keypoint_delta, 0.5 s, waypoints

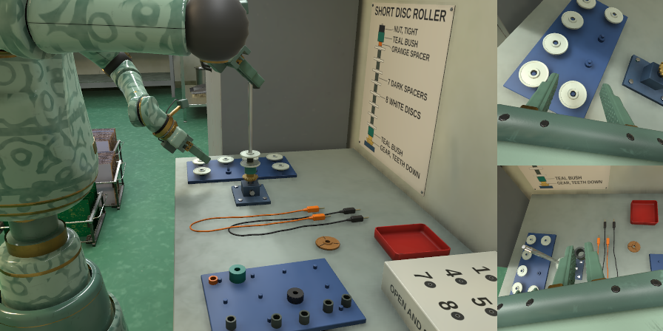R 14 172 944, 65 69 31, 44 -1 -90, 15. L -137 427 1157, 66 69 30, 43 -1 -90, 63. Base. Camera 501, 0 37 93, 100 0 0

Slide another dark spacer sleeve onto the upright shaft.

R495472570486499518490499531 L494507503501501502500501502
